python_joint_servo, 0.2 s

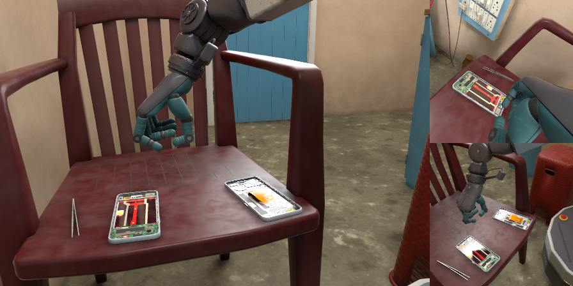R joints -4 70 114 29 -56 -55, 627 125 528, -20 -4 -98, 65 74 -16, 4, tips 17 31 104, 18 65 105, 7 37 87, -8 32 78, -18 32 70. Torso joints 447. Camera 186 525 719, 61 -73 -29, -77 -63 -3
arm.servo_j([-0.070, 1.214, 0.114, 0.503, -0.984, -0.965])
arm.gripper.move(0.004)
arm.move_thumb(0.017, 0.031, 0.104)
arm.move_index(0.018, 0.065, 0.105)
arm.move_middle(0.007, 0.037, 0.087)
arm.move_ring(-0.008, 0.032, 0.078)
arm.move_little(-0.018, 0.032, 0.070)
torso.move(0.447)

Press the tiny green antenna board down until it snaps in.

arm.servo_j([-0.066, 1.227, 0.103, 0.499, -1.000, -0.960])
arm.gripper.move(0.005)
arm.move_little(-0.017, 0.032, 0.071)
